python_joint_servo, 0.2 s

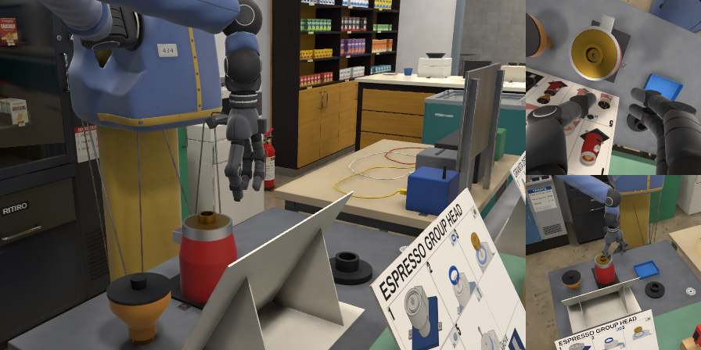R joints 110 43 -119 103 -72 11 31, 772 -295 250, 0 0 -100, -45 89 0, 56, tips 0 -40 176, 15 38 178, -15 38 178. Torso joints 734. Base. Camera 1568 -1038 588, -68 68 -28, 71 71 0
arm.servo_j([1.921, 0.750, -2.074, 1.796, -1.260, 0.184, 0.549])
arm.gripper.move(0.056)
arm.move_thumb(0.000, -0.040, 0.176)
arm.move_index(0.015, 0.038, 0.178)
arm.move_middle(-0.015, 0.038, 0.178)
torso.move(0.734)
base.move(0.000, 0.000, 0.000)

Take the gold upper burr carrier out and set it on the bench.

arm.servo_j([1.925, 0.843, -2.084, 1.846, -1.281, 0.158, 0.735])
